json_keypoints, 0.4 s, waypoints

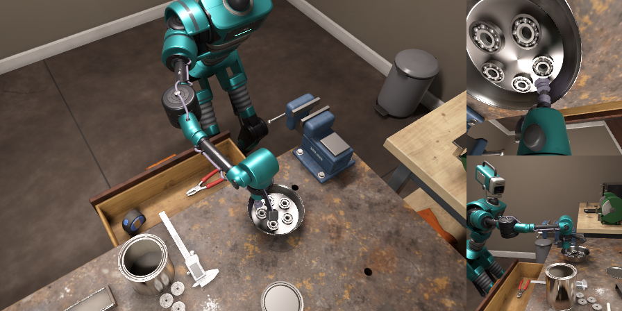R 606 -279 18, 1 1 -100, -3 -100 -1, 40. Camera 960 -589 896, -49 32 -81, 55 84 0
{"arm": {"points": [604.6, -279.2, 137.9, 606.5, -248.6, 18.1, 604.7, -308.5, 17.7]}}

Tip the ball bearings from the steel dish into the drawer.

{"arm": {"points": [620.9, -273.6, 137.8, 622.7, -243.2, 17.9, 621.0, -303.2, 17.7]}}
